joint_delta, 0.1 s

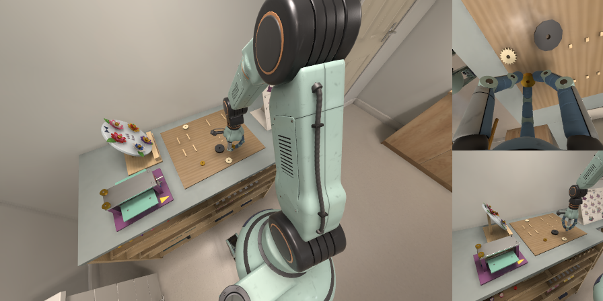R joints 9 24 119 1 31 42, 413 -65 80, 0 -1 -100, 63 -78 1, 19, tips 0 -17 146, 15 9 147, -15 8 147. Torso joints 309. Base. Camera 33 176 691, 50 -27 -82, -47 -88 0

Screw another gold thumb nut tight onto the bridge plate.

R468481508495510376486t500513494i482489490m518492490
